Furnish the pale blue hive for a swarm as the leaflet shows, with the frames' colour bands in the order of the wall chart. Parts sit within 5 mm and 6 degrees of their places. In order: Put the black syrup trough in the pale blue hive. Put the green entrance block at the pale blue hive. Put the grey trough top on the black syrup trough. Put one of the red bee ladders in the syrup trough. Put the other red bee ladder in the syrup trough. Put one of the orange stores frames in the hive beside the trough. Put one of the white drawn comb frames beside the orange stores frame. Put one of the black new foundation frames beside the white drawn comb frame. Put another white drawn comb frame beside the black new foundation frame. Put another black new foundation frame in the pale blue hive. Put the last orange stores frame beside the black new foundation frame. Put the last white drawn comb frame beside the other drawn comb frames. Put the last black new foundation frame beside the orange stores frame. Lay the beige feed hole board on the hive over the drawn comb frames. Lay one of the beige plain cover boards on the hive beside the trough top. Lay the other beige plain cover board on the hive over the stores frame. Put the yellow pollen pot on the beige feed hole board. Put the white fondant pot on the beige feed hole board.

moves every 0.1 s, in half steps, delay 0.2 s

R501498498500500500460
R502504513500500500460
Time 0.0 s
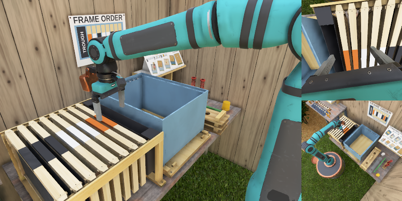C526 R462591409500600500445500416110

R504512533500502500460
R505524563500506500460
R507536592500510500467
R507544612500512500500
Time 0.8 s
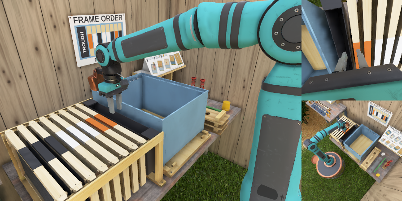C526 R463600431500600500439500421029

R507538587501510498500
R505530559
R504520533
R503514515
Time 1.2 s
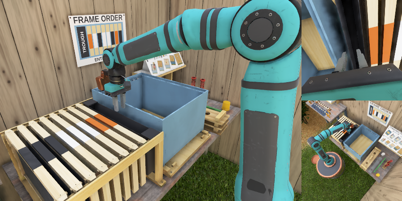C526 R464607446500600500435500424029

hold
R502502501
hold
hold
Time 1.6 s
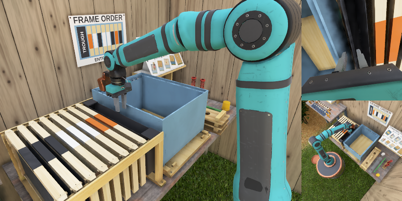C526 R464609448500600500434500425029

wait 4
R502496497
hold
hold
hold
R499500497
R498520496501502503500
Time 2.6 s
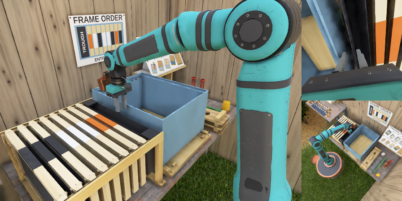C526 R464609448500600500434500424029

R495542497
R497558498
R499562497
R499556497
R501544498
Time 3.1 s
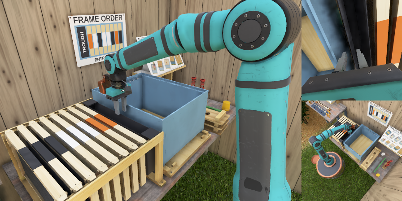C526 R463615448499600500434500425029

R501530498
R501514498
hold
R501498498500500500470
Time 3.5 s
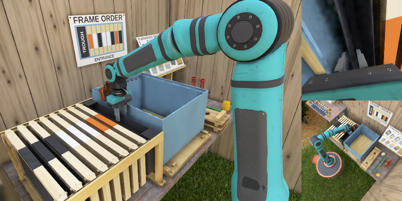C526 R463623448499600500434500425029

hold
hold
hold
hold
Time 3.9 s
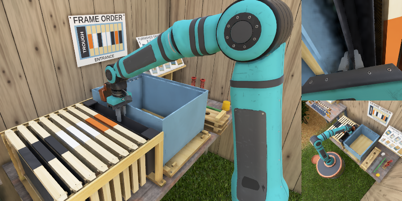C526 R463623448499600500434500425002

hold
R501470498
R501440498
R501400498
R501368498
R501354498
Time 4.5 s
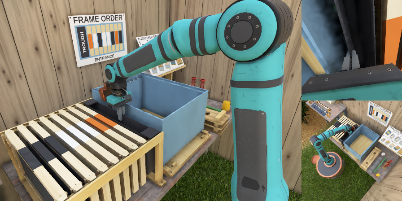C526 R463619448500600500434500425003

R501346498
R499346497
R500346500
R502346501
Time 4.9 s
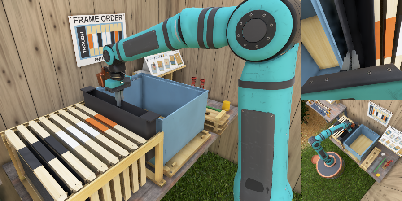C526 R464597448500600500434500425003

R505348507
R512352523
R520364546
R532394576
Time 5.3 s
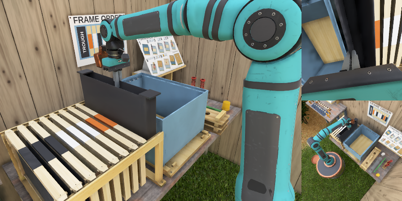C526 R464574448500600500434500425003

R545430602
R557464621
R563486627
R559500615
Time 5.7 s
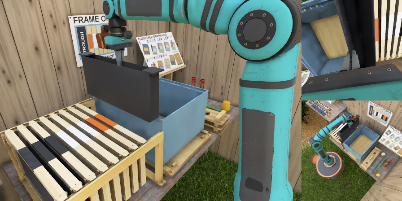C526 R468559460500600500434500425003

R549508595
R535510564
R524508539
R515504518
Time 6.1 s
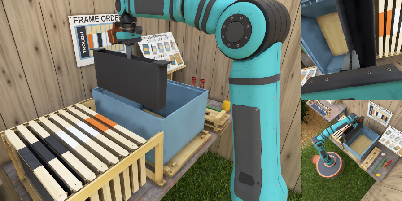C526 R477559478499600500434500425003

R508502507
R503500502
hold
hold
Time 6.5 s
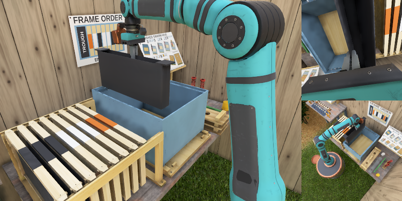C526 R479560482500600500434500425003

hold
R499520495
R497548494
R496588491
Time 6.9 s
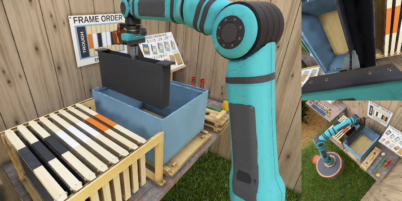C526 R479561482500600500434500425003

R494616490
R494638490
R493648489
R494652490
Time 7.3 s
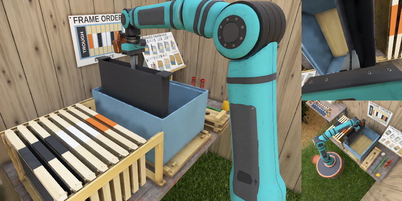C526 R479577481499600501434500425003

R495650488498498499500
R495638488
R496624491
R498604492
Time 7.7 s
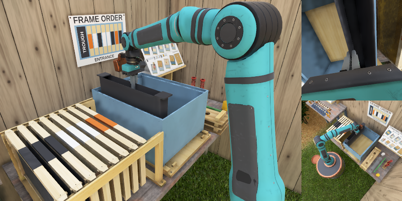C526 R477601480500600501434500425003

R499588495
R499568495
R500550496
R500530496
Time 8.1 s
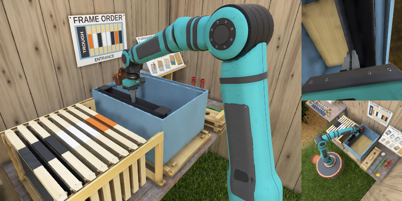C526 R477617479500600500434500425003

R502516497500500500517
hold
hold
hold
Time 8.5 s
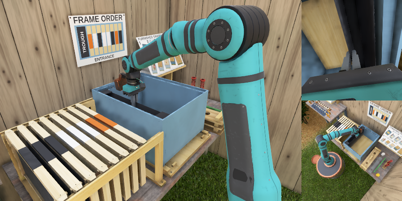C526 R477621479500600500434500425020

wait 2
R499468497
R501440498
R505404503
R515390511
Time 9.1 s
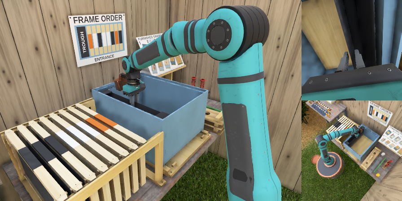C526 R477620479500600500434500425020

R539398536
R564418565500500500507
R590444589
R601462602502500501500
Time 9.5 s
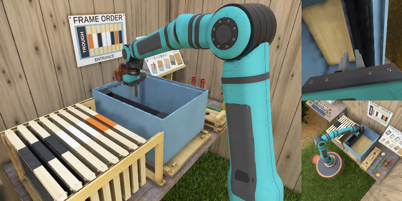C526 R481603483500600500434500425020

R606476608
R608484609
R610486610
R610490610
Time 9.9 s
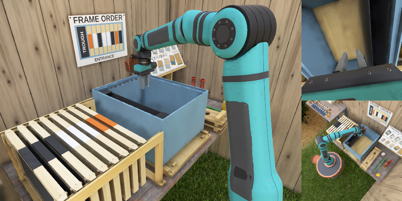C526 R495599498499600500434500425027

R610494610
R610494610
R610498610
R610500610
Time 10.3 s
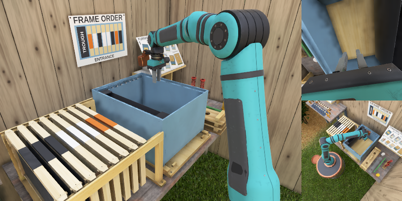C526 R513598517499600501434500425027

R610506610
R608514609
R607528606
R603542601503500499500
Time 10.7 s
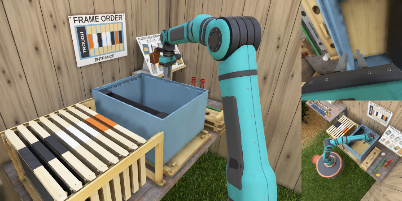C526 R528599532499600501434500425027

R599562596
R594578589
R588592583
R584600578
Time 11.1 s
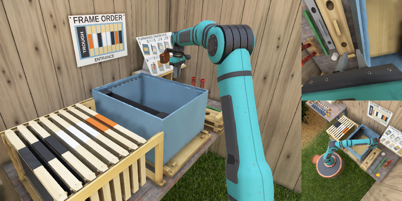C526 R544606548499600501434500425027

R581606576503498499500
R577608574
R577610574
R574610575
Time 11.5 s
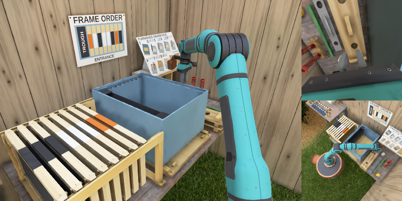C526 R556621561499600502435501424027

R574610575
R572612576
R570612575
R568612578
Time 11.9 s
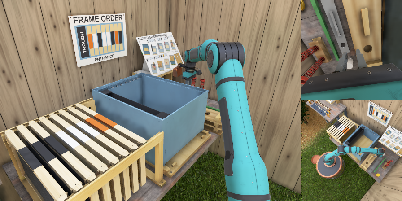C526 R568639573499600502435501424027

R557606589500502500500
R547596599498502499500
R533582595
R520568581497500498500
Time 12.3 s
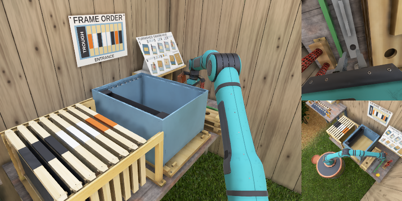C526 R578656586499600502435501424027

R510548554
R505532531
R502518513
R501508503
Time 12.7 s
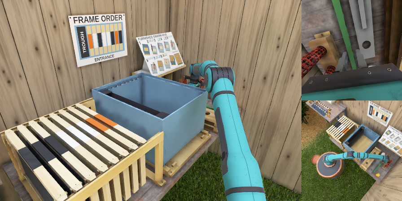C526 R581667598500600500435500424027

hold
hold
hold
hold
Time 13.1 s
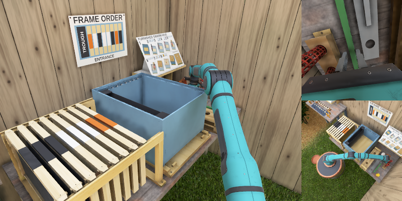C526 R581669599500600500435500424027

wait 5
R498512499500502500500
R498526499
R498538499
R500536500
R501522498
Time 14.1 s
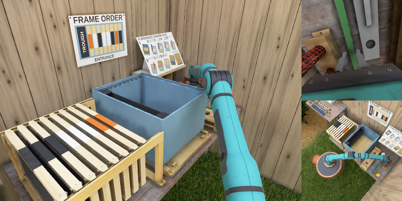C526 R581672599500600500434500425027

hold
hold
R499498497503500499482
hold
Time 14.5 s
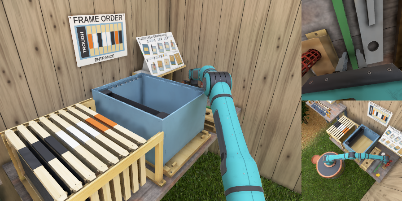C526 R581676599500600500434500425027

hold
R501496498500500500500
hold
hold
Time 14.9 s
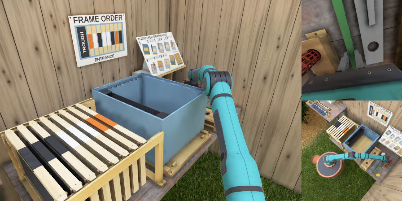C526 R581676599500600501434501425018

hold
hold
R500470493
R499442481
R499416449497502498500
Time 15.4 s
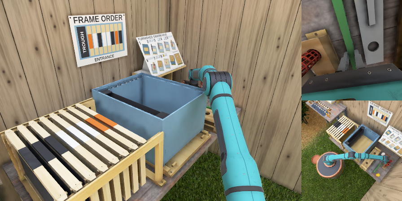C526 R581676599500600500434500425018

R502402413493506496500
R511398389489510498500
R521396376487514499500
R531402370485520503500
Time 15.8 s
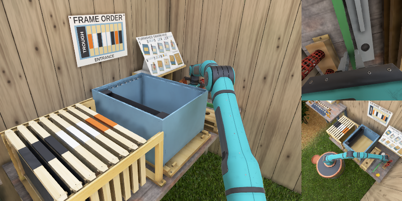C526 R581663589501600498432499426018

R534410365483526506500
R532426357483534509500
R529440350486540513500
R524458346489546515500
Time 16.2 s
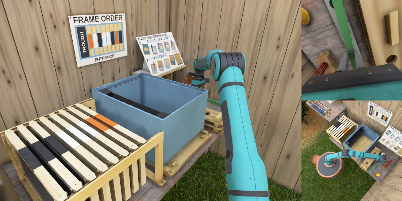C526 R586649570498600490424492435018

R521470344493548519500
R518480344496550519500
R515484347498552520500
R514488348499552518500
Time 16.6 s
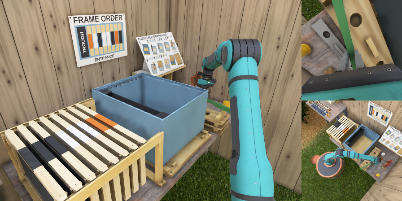C526 R589644546487598488412483456018

R513488350499552518500
R513490350499552518500
R509492353502552517500
R503494354502552517500
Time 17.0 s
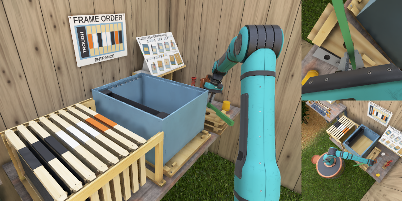C526 R591643524474596493405473482018

R497494357503552515500
R486494360503552515500
R473496362504552514500
R457502367505552512500
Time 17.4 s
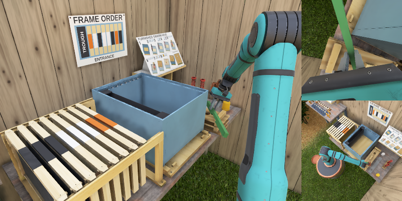C526 R591642502465594503407465509018

R444510373505552512500
R432524382505552512500
R423540393505552512500
R415560407505552512500
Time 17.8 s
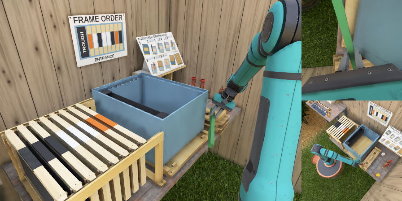C526 R584644482462591516415459533018

R409576422506548510500
R415582444504540509500
R428578465503528506500
R452560484501518505500
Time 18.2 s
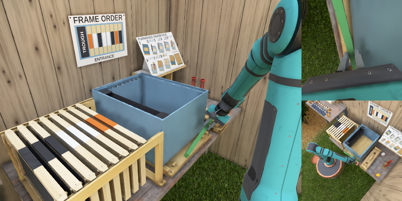C526 R570654469463588529429453552018

R471542495
R484522500
R493510500
hold
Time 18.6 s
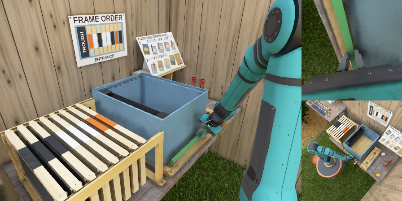C526 R564663468464587532434451558018

R498500499
hold
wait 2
R501496498
R500498500
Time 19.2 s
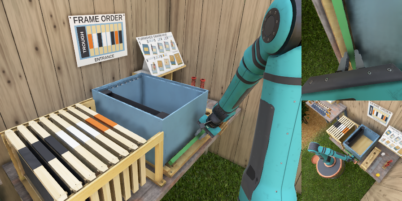C526 R563664468463587532434451558018

R497504501
R494512506
R492518507
R491522508
R490522506
R493520505501500503500
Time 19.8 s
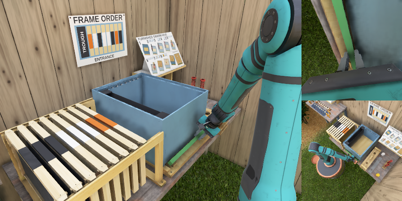C526 R562666469464587532434451557018

R496514502
R500508500502500501510
R502504497500500500505
R502500497
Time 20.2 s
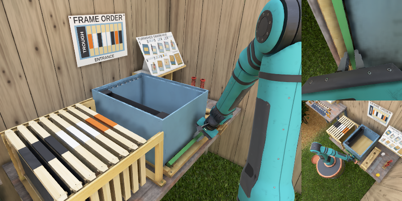C526 R561669470463587533435451557018

hold
hold
hold
R512472491
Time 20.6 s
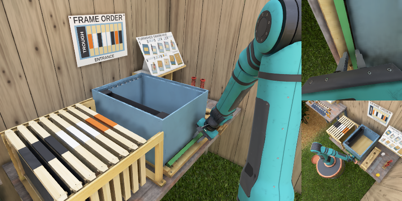C526 R561670470463587532435451557023

R527448485501496498500
R555426497499480495500
R580418518496458491507
R598424550492438486500
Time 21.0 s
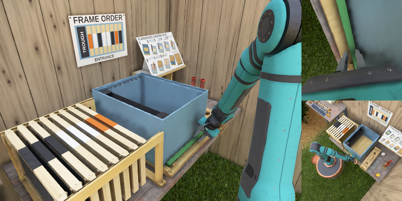C526 R564664469463587532433451556023

R609432572492426482500
R608438585493418480500
R605442595495414476500
R594448601498412476500
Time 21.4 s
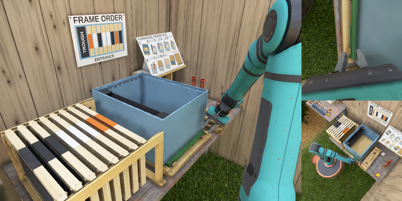C526 R580653478462591515414459530030

R579456608499410474500
R552470613502410473500
R523486620505412471500
R491504624510412471500
